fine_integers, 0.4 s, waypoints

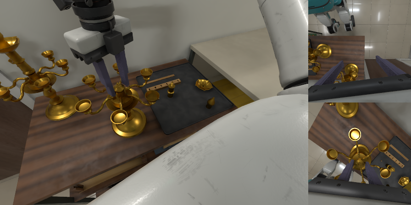R 419 -91 217, 0 1 -100, 36 -93 -1, 46. L 450 260 324, 0 0 -100, 0 100 0, 128. Base. Head -32 52. Camera 134 -40 477, 53 -33 -78, -53 -85 0
41915,-9095,21661,-30805,-5790,40,4551,44980,25991,32363,-28,31411,-5,12800,0,0,0,-5585,9005

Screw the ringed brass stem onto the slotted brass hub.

41950,-9292,23415,-30765,-5994,31,4632,44984,26022,32360,-29,31411,-9,12800,4,0,-1,-5568,9005
